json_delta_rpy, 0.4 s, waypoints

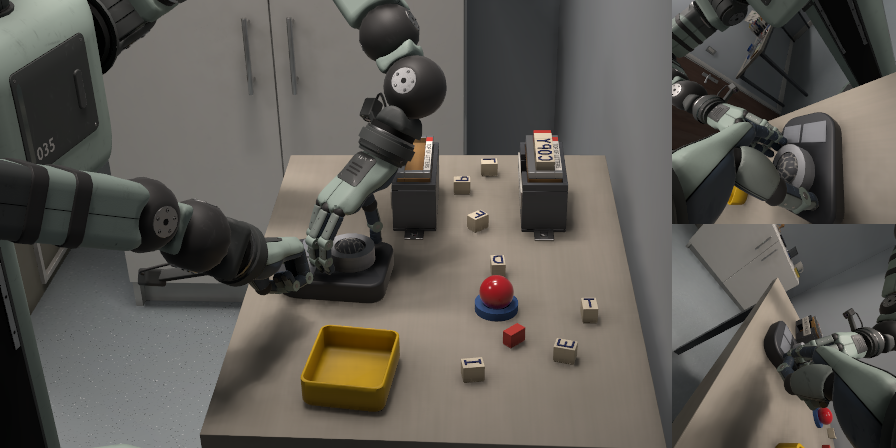R 432 -54 26, 24 16 -96, 3 99 17, 0, tips 28 65 80, 24 93 102, 5 34 53, -9 32 50. L 458 54 44, 1 -1 -100, 54 84 0, 70, tips 12 2 105, 18 -80 106, 3 -81 106, -11 -80 102. Base. Camera 895 -974 716, -35 79 -50, 93 37 -6

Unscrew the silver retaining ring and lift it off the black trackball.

{"right": {"position": {"x": -0.6, "y": -1.4, "z": -5.2}, "rotation": {"roll": -1.4, "pitch": 0.1, "yaw": 0.0}, "thumb": {"thumb_x": 0.0, "thumb_y": -0.1, "thumb_z": 0.0}, "index": {"index_x": 0.9, "index_y": -5.6, "index_z": 1.8}, "middle": {"middle_x": 0.0, "middle_y": -0.1, "middle_z": 0.0}, "ring": {"ring_x": 0.0, "ring_y": 0.0, "ring_z": -0.1}}, "left": {"position": {"x": -0.6, "y": 1.3, "z": 0.0}, "rotation": {"roll": 0.3, "pitch": 0.4, "yaw": -10.2}, "thumb": {"thumb_x": 0.0, "thumb_y": -0.1, "thumb_z": 0.0}, "index": {"index_x": 0.0, "index_y": -0.5, "index_z": 0.0}, "middle": {"middle_x": 0.0, "middle_y": -0.4, "middle_z": -0.1}, "ring": {"ring_x": 0.0, "ring_y": -0.2, "ring_z": 0.0}}}
